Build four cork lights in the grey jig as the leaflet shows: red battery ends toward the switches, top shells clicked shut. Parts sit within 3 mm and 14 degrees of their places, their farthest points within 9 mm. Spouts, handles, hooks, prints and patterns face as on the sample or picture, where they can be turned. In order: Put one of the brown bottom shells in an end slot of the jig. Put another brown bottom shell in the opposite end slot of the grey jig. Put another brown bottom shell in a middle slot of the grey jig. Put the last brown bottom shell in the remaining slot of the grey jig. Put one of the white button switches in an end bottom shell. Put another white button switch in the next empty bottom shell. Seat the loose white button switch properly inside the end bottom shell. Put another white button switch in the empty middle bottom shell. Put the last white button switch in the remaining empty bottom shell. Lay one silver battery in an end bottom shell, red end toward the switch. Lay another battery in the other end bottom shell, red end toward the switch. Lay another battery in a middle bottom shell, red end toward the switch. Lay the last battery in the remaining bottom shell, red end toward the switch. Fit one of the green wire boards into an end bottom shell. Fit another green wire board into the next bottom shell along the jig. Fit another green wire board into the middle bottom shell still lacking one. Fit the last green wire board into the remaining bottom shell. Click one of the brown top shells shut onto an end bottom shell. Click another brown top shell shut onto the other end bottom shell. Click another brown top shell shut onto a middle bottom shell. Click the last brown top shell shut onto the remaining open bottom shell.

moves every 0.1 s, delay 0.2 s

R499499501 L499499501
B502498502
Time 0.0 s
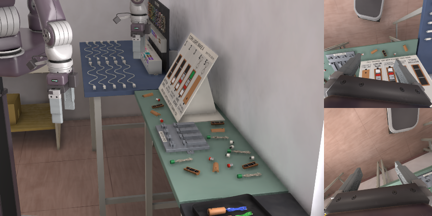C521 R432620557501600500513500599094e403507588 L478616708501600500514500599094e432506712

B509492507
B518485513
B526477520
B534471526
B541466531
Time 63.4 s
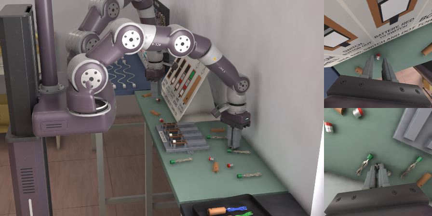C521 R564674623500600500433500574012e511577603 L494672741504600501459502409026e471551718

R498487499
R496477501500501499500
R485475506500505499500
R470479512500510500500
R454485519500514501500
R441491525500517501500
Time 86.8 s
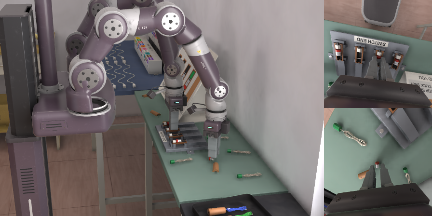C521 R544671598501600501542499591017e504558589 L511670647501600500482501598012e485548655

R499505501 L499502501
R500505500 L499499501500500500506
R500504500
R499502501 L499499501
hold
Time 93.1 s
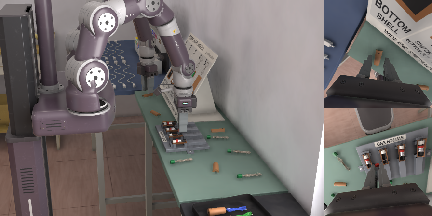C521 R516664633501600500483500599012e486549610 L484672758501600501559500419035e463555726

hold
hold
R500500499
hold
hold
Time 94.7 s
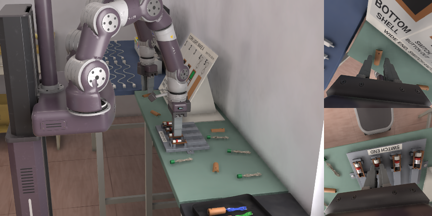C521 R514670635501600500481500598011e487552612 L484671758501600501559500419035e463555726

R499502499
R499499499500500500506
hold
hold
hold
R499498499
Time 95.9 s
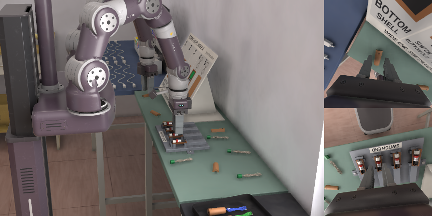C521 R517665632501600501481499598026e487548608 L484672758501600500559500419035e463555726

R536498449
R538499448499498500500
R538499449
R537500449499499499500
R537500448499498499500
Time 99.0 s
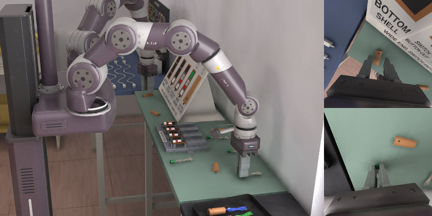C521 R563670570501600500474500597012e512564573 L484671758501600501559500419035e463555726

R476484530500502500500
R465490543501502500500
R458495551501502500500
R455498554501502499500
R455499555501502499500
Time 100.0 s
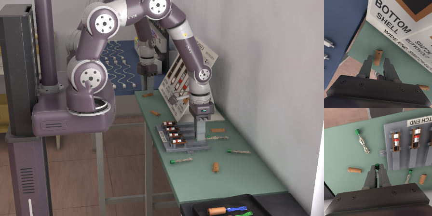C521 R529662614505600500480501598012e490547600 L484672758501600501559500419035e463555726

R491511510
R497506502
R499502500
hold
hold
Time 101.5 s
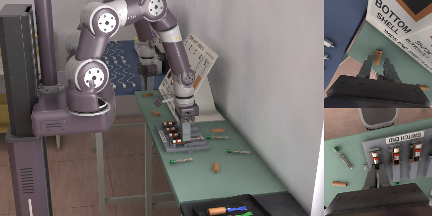C521 R522668623506600502481499598012e490550604 L484671758501600501559500419035e463555726

R499506499
R499506498
R499507498
R499504498
R499502498500500500510
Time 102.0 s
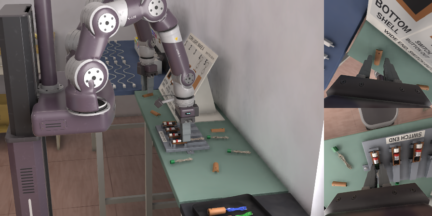C521 R522669623506600502481499598012e490551605 L484671758501600501559500419035e463555726

R499501498500500500506
hold
hold
R499498499
R499492499
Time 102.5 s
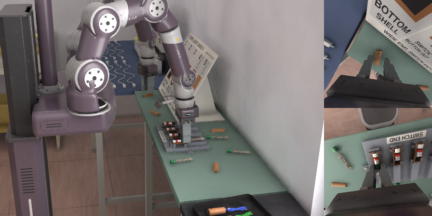C521 R522669623506600502481499598018e490551604 L484671758501600501559500419035e463555726

R498487496500499500508
R494487484499496501500
R489490470499492502500e492489481
R483497453499489502500e494491473
R479504443499487503500e498495470
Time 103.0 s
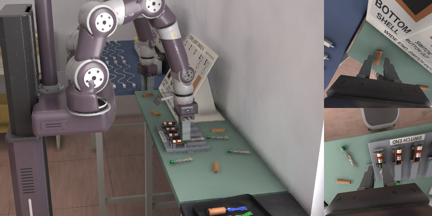C521 R519664616505600502475500597026e487546600 L484672758501600500559500419035e463555726

R481512448499490503500e505502474
R485517461499494502500e507509482 Le500501501
R492514478499497501500
R496508490
hold
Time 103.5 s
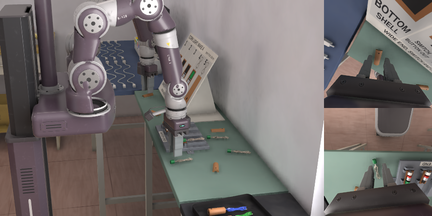C521 R512670594501600501461499592026e489547588 L484671758501600501559500419035e463555726

R499501499499500500500
R499500499
hold
hold
R499503499
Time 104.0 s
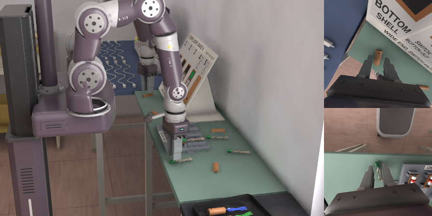C521 R512671594501600500460500592026e489548588 L484671758501600501559500419035e463555726

R499506499
R500507499
R500506499
R499504499
R499502499500500500484
hold
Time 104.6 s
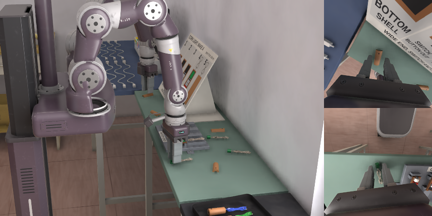C521 R512674593501600500460500592026e491551589 L484671758501600501559500419035e463555726

hold
R500500499
R500497499
R500485499501500500497
R500473501
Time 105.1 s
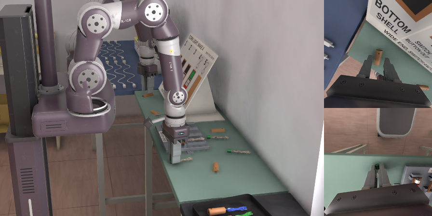C521 R512675593500600500460500592012e491551589 L484671758501600501559500419035e463555726

R499471506500501500500
R501476515500503500500
R505484530500506499500
R508491545500508499500
R509496553501508499500
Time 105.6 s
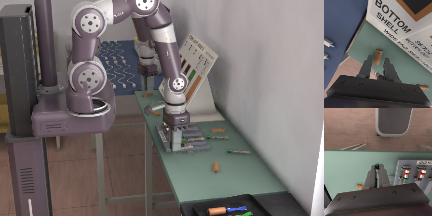C521 R512663598502600501463500593012e484542591 L484671758501600501559500419035e463555726

R510499556501508499500
R509503555502508499500
R508507551502508498500
R506511538
R503513523501502499500
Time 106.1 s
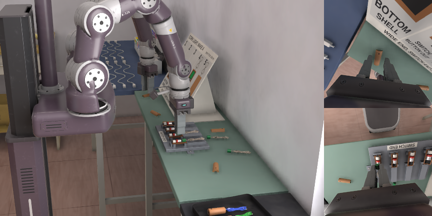C521 R517662627504600500478500597012e485547607 L484672758501600501559500419035e463555726

R501510510
R500505503
hold
R500500499501500500500
hold
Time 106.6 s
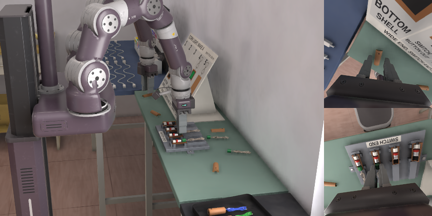C521 R519667636505600501481500598012e487551612 L484671758501600501559500419035e463555726

hold
R499501498
R498503498500500499500
R498503499
R499503499
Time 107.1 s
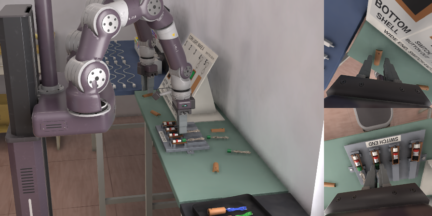C521 R519667636505600502481499598012e487552612 L484672758501600501559500419035e463555726

hold
hold
hold
R499503499
R499506499
R500507499
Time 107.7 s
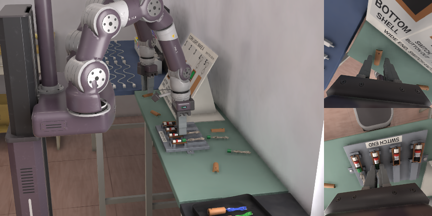C521 R519668636506600501481500598012e487552612 L484672758501600501559500419035e463555726

hold
R499502499
R499499499501500500506
hold
hold
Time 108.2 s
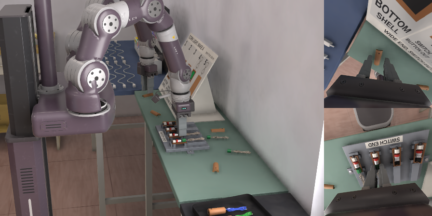C521 R519669636506600502481500598012e488553612 L484672758501600501559500419035e463555726

hold
R500497499
R500492498
R503488497500501500508
R514487491500504500500
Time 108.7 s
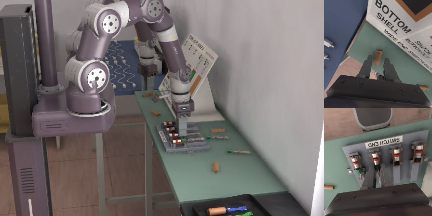C521 R519669636505600502481499598018e487552611 L484671758501600501559500419035e463555726

R528489485500507501500
R544493476499511502500
R557497469499514502500
R563502465500514502500
R561508466500513501500
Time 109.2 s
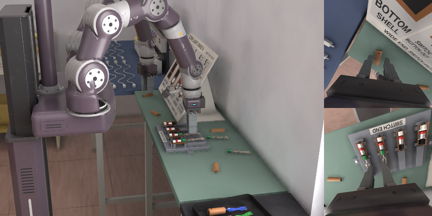C521 R534663628503600501494499600026e496553605 L484671758501600501559500419035e463555726

R550514472500510501500
R536517479499507500500
R520513488
R507507495
R501502498500500499500
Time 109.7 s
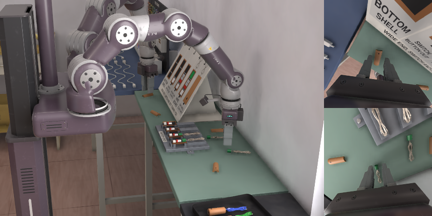C521 R560670614500600501512500599026e510567598 L484671758501600501559500419035e463555726

R500500499
hold
hold
R499503499
R499506499
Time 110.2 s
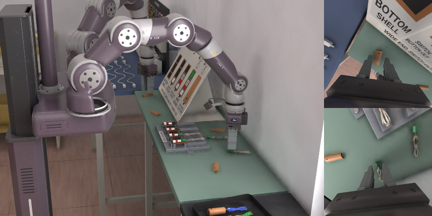C521 R561671614501600500512500599026e511567598 L484671758501600501559500419035e463555726

R499507499
R499506499
R499504499
R500502500500500500484
hold
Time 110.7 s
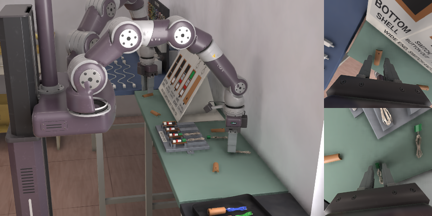C521 R561674614501600500512500599026e512570598 L484671758501600501559500419035e463555726

R499500499
hold
R499497499
R499485499501500500497
R499473500
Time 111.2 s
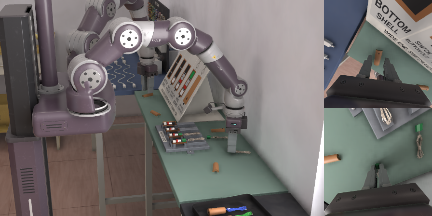C521 R561674614500600500512500599012e512570598 L484671758501600501559500419035e463555726

R493471503500499500500
R486476509500497499500
R474484520500494499500
R463490529500491499500
R455495534500490500500
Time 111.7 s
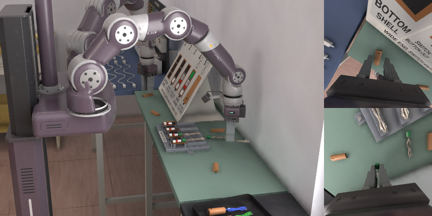C521 R557663617502600501509499600012e505559600 L484671758501600501559500419035e463555726

R452498536500490500500
R452500537500490499500
R452500536500490499500
R454503535501491500500
R457506532501492500500
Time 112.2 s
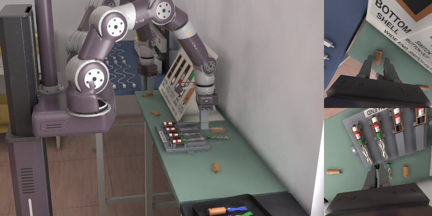C521 R533661636504600500491500600012e491552611 L484672758501600500559500419035e463555726

R468510524501494500500
R480513515
R490511506
R496506501
hold
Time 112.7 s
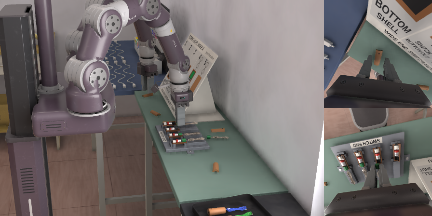C521 R516666649505600501481500598012e485553619 L484672758501600501559500419035e463555726

hold
hold
R500501500500500499500
R500502500500500498500
R500503499
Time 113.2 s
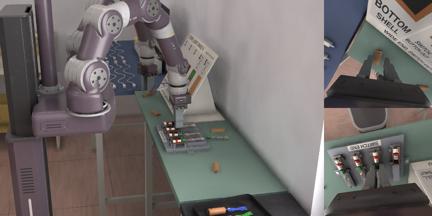C521 R516667649505600502481499598012e485554619 L484671758501600501559500419035e463555726

R500503499
hold
hold
R499504499
R499506499
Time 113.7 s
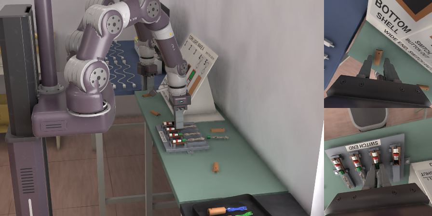C521 R516668650506600502481499598012e485554619 L484671758501600501559500419035e463555726

R499507498
hold
R499503498
R499501498500500500505
R499500499
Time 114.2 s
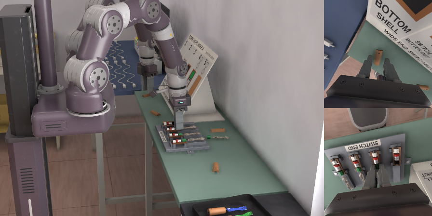C521 R516669649506600502481499598012e485555619 L484672758501600501559500419035e463555726

hold
hold
R499498498
R500493498
R503488498500501500508
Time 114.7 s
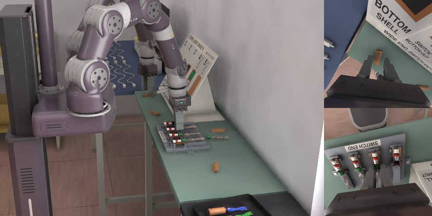C521 R516669649506600502481499598017e485555619 L484671758501600501559500419035e463555726

R515487496500503501500
R529489492500505502500
R545496488500508503500
R556502486500509503500
R551507486500507502500
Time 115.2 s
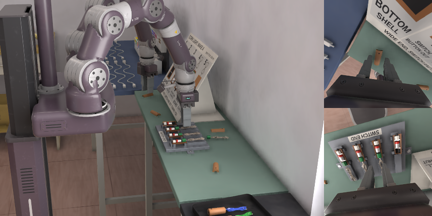C521 R528664647503600501488499599025e491555616 L484671758501600501559500419035e463555726

R538510489500505501500
R520508494
R507504498
R501501499
hold
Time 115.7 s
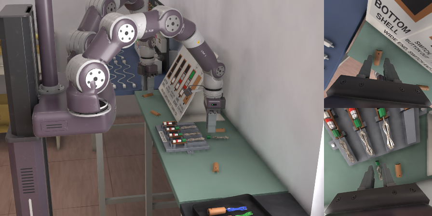C521 R546668642500600501496499600025e502564614 L484671758501600501559500419035e463555726

hold
hold
R499504500
R499509500
R499512499
R499511499
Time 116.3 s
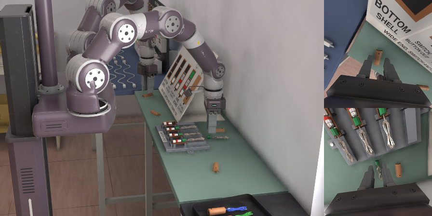C521 R546670642501600501496499600025e502566614 L484671758501600501559500419035e463555726

R499508499
R499505499500500500485
hold
hold
hold
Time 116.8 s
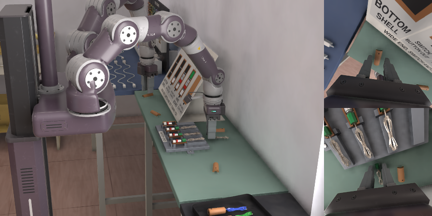C521 R546674642501600501496499600012e503569615 L484671758501600501559500419035e463555726

R500497499
R500485499500500500497
R498473500
R491471504500499500500
R482476510500497499500
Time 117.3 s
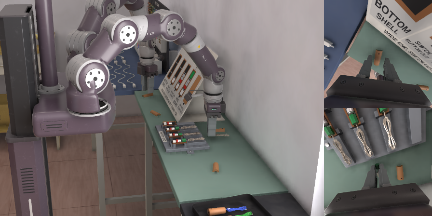C521 R546669643501600501496499600012e502565614 L484672758501600500559500419035e463555726

R466483520500494499500
R451490530500492499500
R444498534500492498500
R446505533500493498500
R459510525501495499500
